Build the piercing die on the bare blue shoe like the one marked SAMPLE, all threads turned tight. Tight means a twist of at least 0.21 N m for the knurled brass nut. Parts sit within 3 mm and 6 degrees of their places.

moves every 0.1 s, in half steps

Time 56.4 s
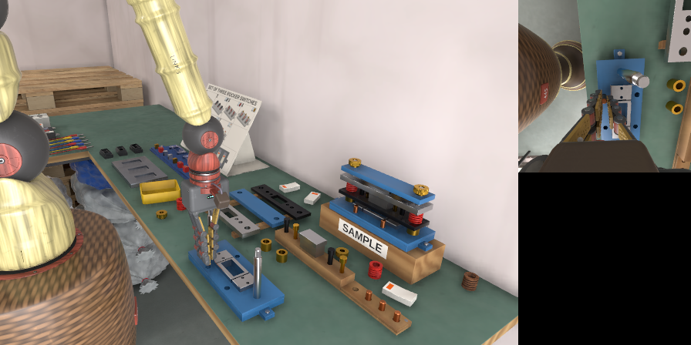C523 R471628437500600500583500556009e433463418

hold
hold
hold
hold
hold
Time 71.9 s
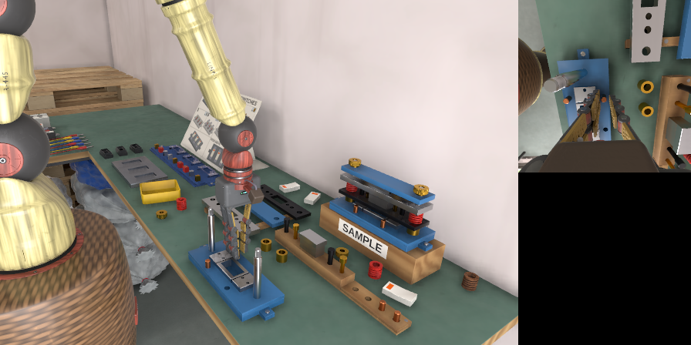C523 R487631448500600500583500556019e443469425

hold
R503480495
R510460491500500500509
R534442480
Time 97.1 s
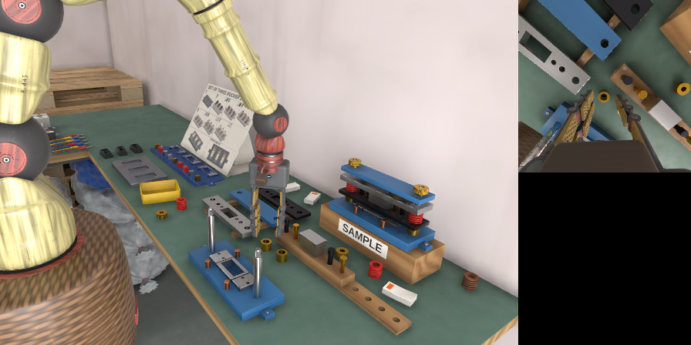C523 R505628466500600500598500480045e451474434

R495528491
R495536491
R501530496
R499516498
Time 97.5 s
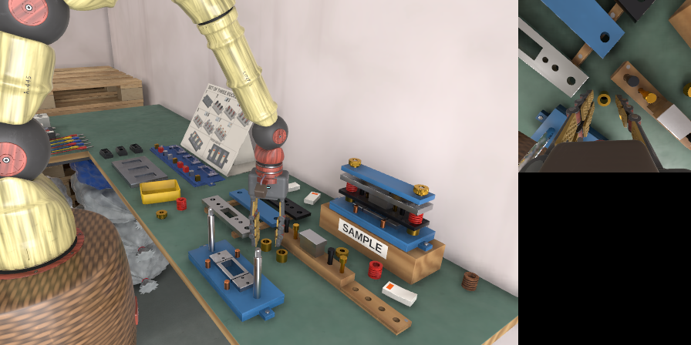C523 R505636465500600499598500480045e455478435

hold
hold
R497496497502500499471
hold
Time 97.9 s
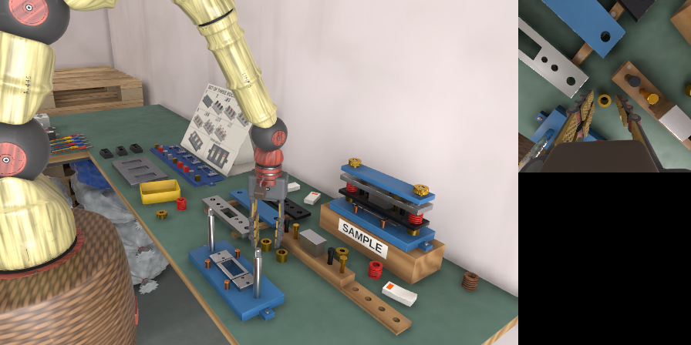C523 R505636465500600500598500480045e455478435

hold
hold
hold
hold
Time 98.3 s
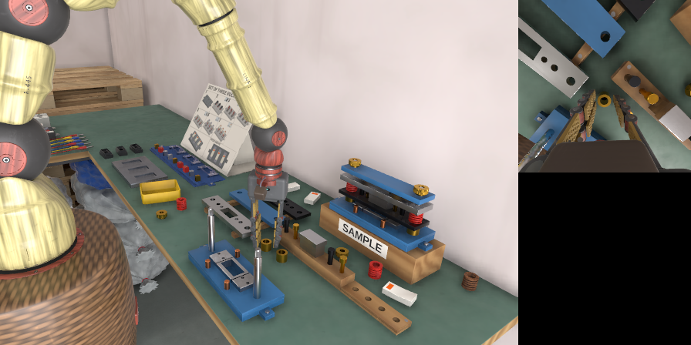C523 R505636465500600500598500480033e455478435

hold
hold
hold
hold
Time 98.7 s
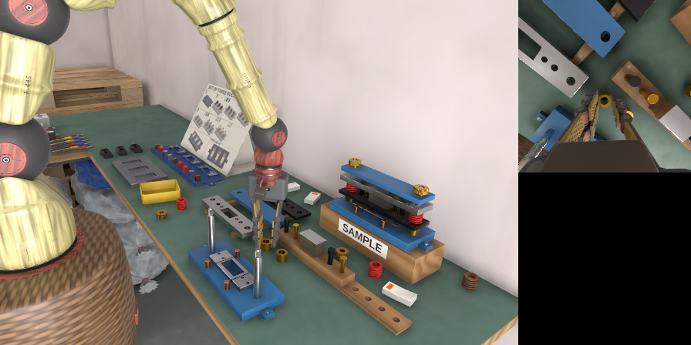C523 R505636465500600500598500480026e455478435

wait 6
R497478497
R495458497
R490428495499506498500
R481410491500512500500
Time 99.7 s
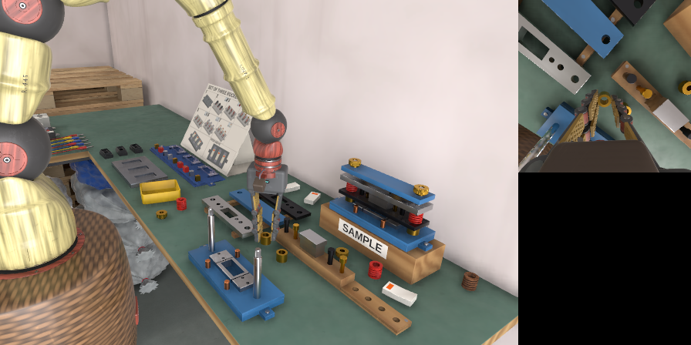C523 R504629464500600500598500479026e451474433

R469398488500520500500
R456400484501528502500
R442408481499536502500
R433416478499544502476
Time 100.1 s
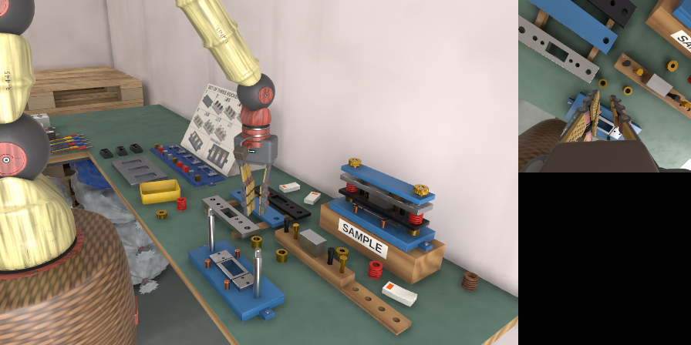C523 R496610462501600501592499462018e435461425

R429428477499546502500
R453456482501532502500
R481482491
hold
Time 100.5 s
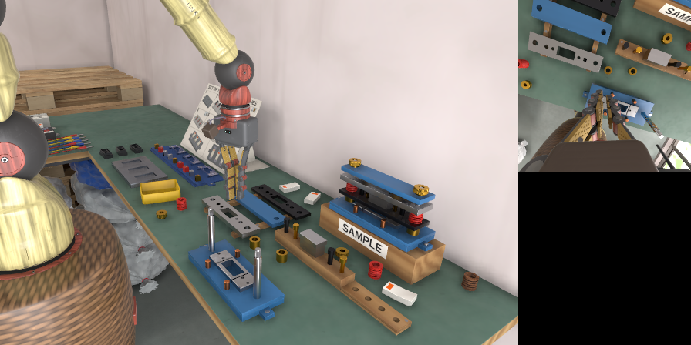C523 R486600459501600500582500443003e424456419

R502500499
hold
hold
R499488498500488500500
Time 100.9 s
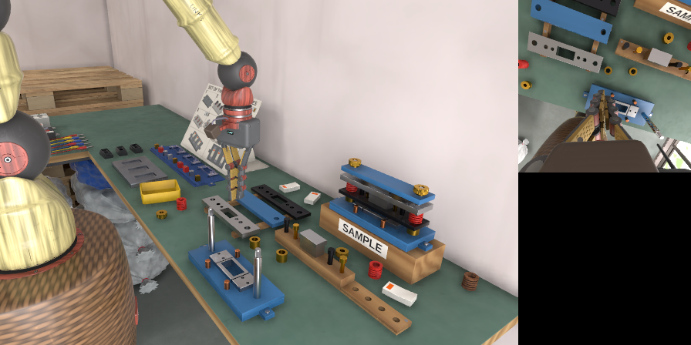C523 R487600459500600500582500443000e425456419

R507486502500474500540
R516500512500448500540
R522524517500426500540
R527544521500408500540
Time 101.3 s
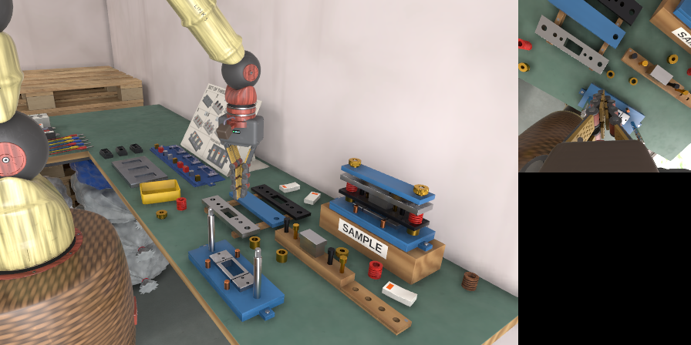C523 R490601461500600500596500472000e428457421

R529558521500402500540
R529570521501402498540
R526578517501408498540
R516578512501430498540
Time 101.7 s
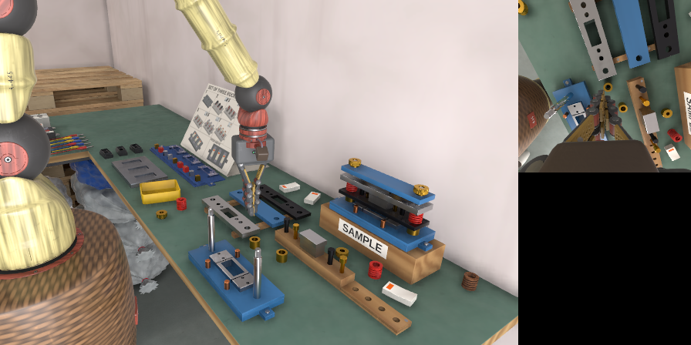C523 R496616466500600500593501538000e440465429

R510568507502456499540
R503550503502480499540
R499532498501494498537
R497514497
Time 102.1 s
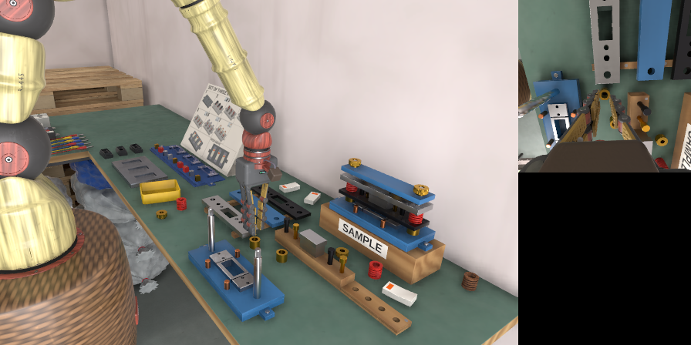C523 R497627467499600500583501556025e447472434

hold
R499496498500500500500
hold
R499498498
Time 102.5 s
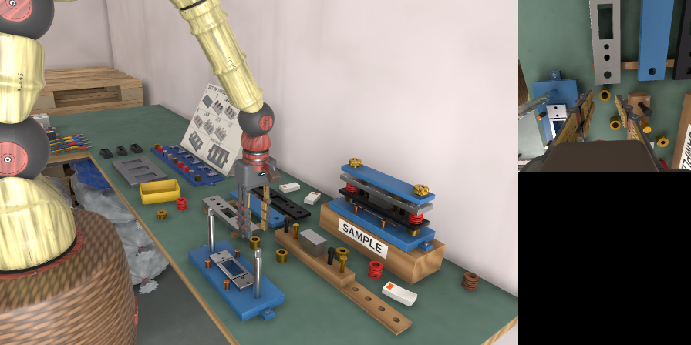C523 R497628467500600500583500556045e447472434

hold
R497500497
R499512498
R499528498
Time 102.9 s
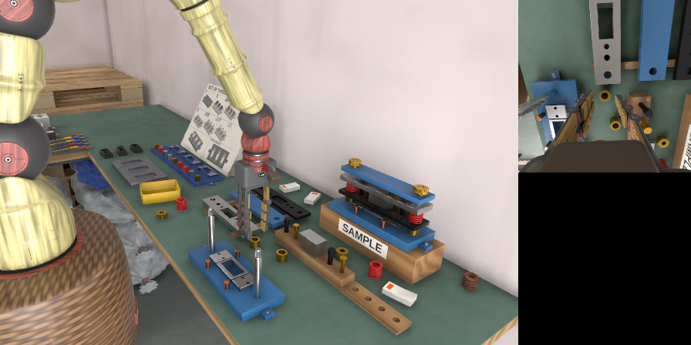C523 R497629467500600500583500556045e447473434

R499536498
R499532498
R499516496
hold
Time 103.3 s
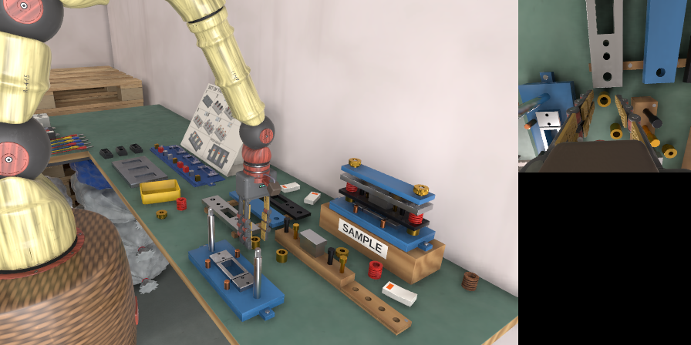C523 R497636467500600500583500556045e451477436

hold
R498496499500500500472
hold
hold
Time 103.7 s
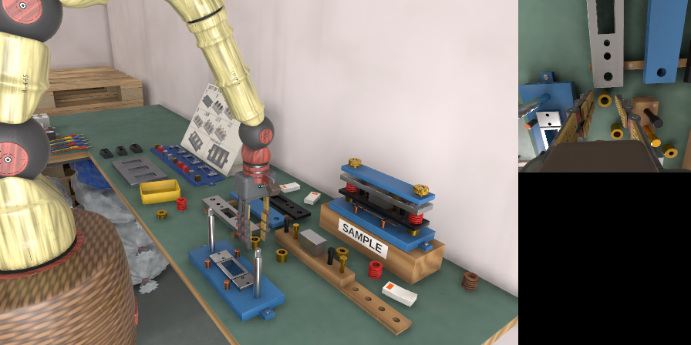C523 R497636467500600500583500556045e451477437

hold
hold
hold
hold
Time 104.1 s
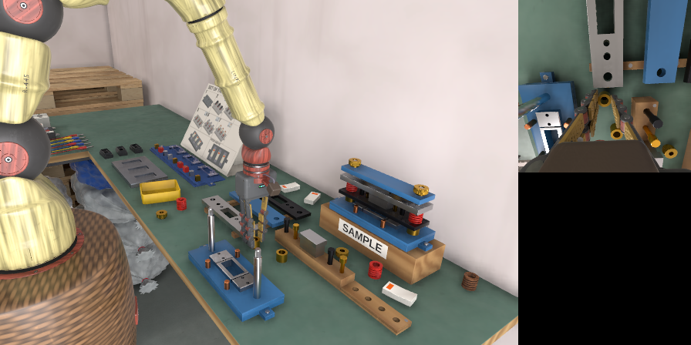C523 R497636467500600500583500556026e451477436

hold
hold
hold
R499478496
R497456497500502500500
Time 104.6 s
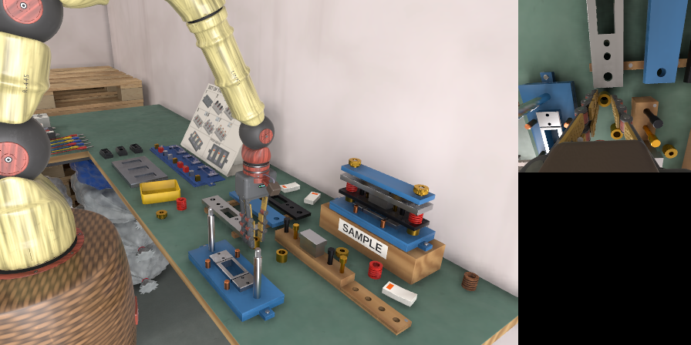C523 R497635467500600500583500556026e450476436

R494424495500508500500
R488404493500516500500
R480392489500530500500
R470392484500546500500
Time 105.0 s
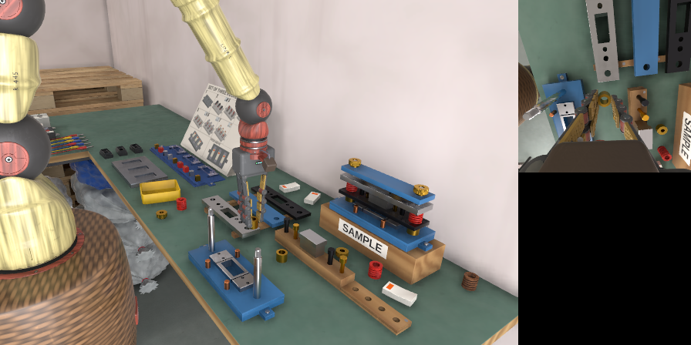C523 R495618466501600500589499546026e440466430

R458398477501568502500
R448408471501586502500
R440426467501600502500
R436444467501608502500
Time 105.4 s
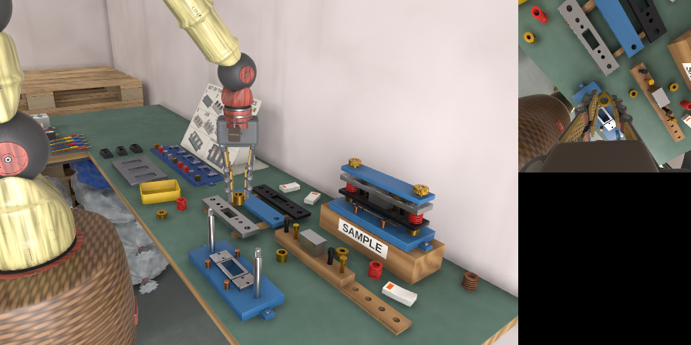C523 R486600461501600501600499492026e424456419

R436460467499608502500
R439472468499604502500
R446490472501590502500
R458508477501570502500
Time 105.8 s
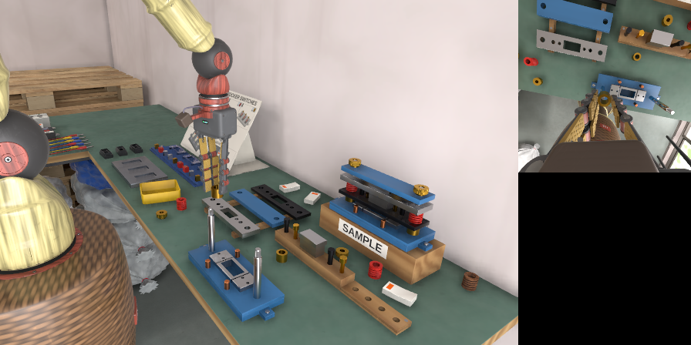C523 R474594456501600500570499429026e412452412

R475522484501542502500
R490524493
R497516497500504500500
hold
